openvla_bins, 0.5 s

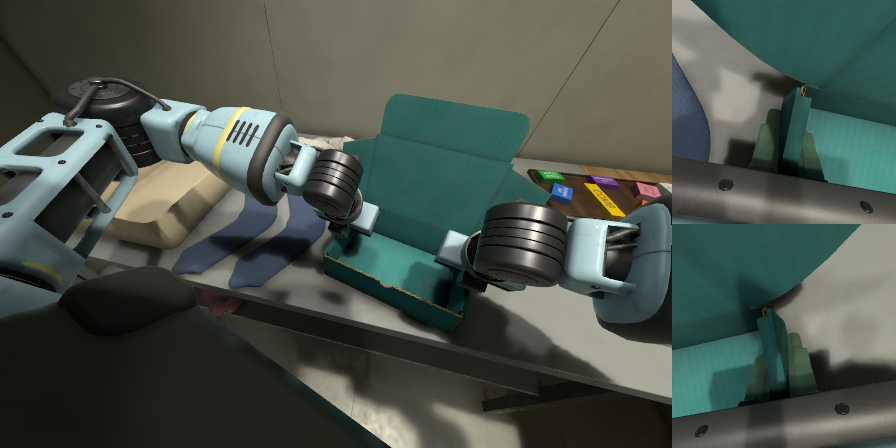R 238 85 428, 22 30 93, 88 35 -33, 9. L 40 9 505, 21 31 93, 88 34 -32, 9. Base. Head 30 47. Camera 1192, 0 -69 -73

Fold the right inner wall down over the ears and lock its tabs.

128 127 126 128 128 128 17 128 128 128 128 128 128 10 128 128 128 128 128
